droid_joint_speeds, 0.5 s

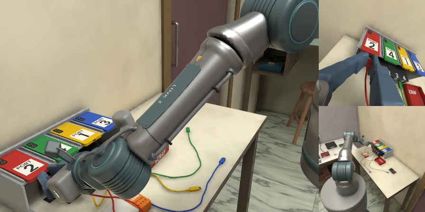R joints -72 78 51 -79 58 -73, 478 696 119, 89 3 -46, 15 -97 21, 11. Torso joints 305. Camera -64 947 526, 61 -67 -41, -74 -67 -1

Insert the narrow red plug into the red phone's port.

[0.03, 0.04, -0.07, -0.01, -0.02, -0.02, 0.91, 0.000]
